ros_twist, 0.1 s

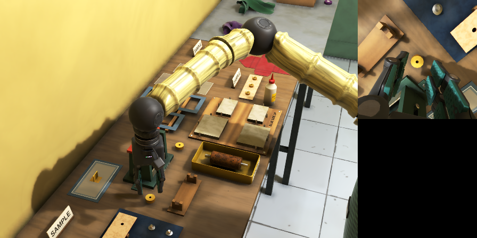R 720 124 69, 0 0 -100, 87 50 0, 42. Camera 311 946 931, 30 -76 -58, -93 -36 0

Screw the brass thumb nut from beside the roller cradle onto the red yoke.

twist: {linear: {x: 0.002, y: -0.001, z: -0.098}, angular: {x: 0.00, y: 0.00, z: 0.00}}
gripper: {position: 0.042}
